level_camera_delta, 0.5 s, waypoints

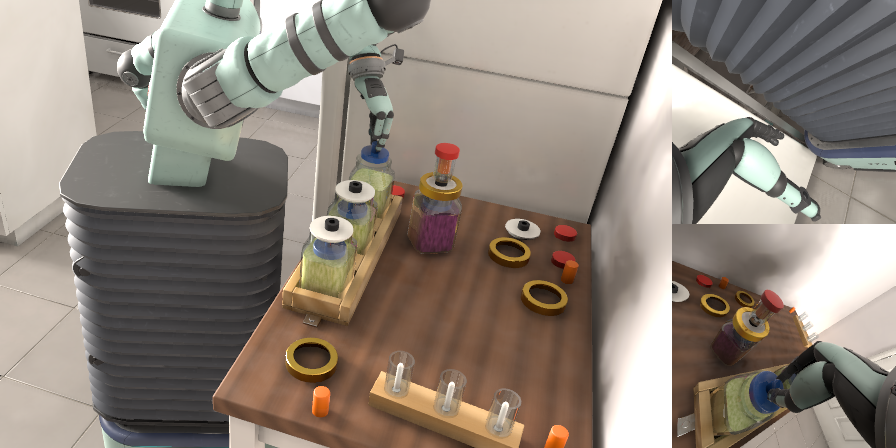R 114 533 1088, 0 100 0, 29 0 -96, 4, tips 13 29 104, 13 52 105, 5 38 53. L -207 1008 1489, 0 100 0, -68 0 73, 81, tips 13 10 103, 18 -89 104, 3 -89 105. Base. Camera 1521, 4 55 84, 100 -8 0

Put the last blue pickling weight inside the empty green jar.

R500541500500500500496t501511497i502490497m500500501 L500500500500500500500 B500500500
